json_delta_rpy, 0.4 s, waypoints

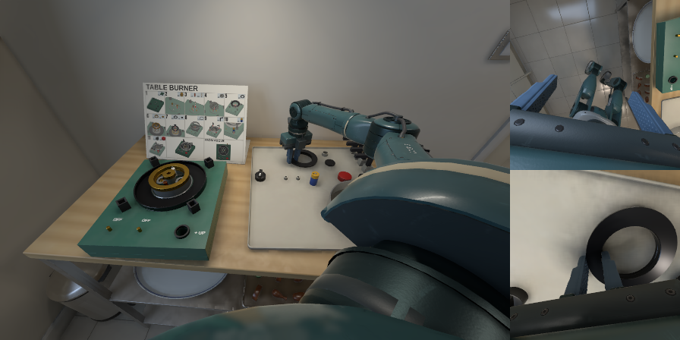R 465 -579 869, 1 0 -100, -34 -94 -1, 21. L 309 251 1210, 0 0 -100, 34 -94 0, 110. Base. Head -41 40. Camera 94 -56 1335, 58 -50 -64, -65 -76 0

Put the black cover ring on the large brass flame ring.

{"right": {"position": {"x": 1.3, "y": 2.9, "z": 22.0}, "rotation": {"roll": 0.0, "pitch": -0.1, "yaw": 0.0}, "grip": 0.00}, "base": {"forward": -0.1, "left": 0.0, "turn_left": 0.0}}
